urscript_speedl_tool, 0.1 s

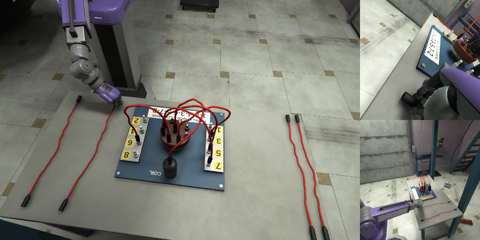R -298 811 663, -5 100 2, 96 6 -27, 9, tips 16 35 121, 23 60 122, 8 58 122, -8 28 67, -16 30 58. Base. Camera 823, 2 82 57, 100 -2 0

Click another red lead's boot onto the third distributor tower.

speedl(in_tool([0.084, 0.074, -0.145, -0.04, -0.16, 0.10]), a=5)
rq_move(255)
set_thumb([0.000, 0.000, 0.000])
set_index([0.000, 0.000, 0.000])
set_middle([0.000, 0.000, 0.000])
set_ring([0.000, 0.000, 0.000])
set_little([0.000, 0.000, 0.000])
set_base([0.000, 0.000, 0.00])
